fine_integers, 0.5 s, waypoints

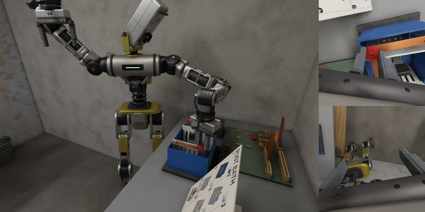R 314 -255 564, 0 0 -100, 0 -100 0, 110. L 467 329 172, 0 1 -100, -75 -66 0, 24. Base. Camera 1059 177 601, -92 -4 -39, -3 100 -2
31354,-25485,56422,31415,-27,12,11000,46714,32872,17175,-28545,12953,107,2433,0,0,0

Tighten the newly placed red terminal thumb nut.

31354,-25491,56422,31419,-27,15,11000,46709,32871,17175,-26132,17276,83,0,0,3,-1
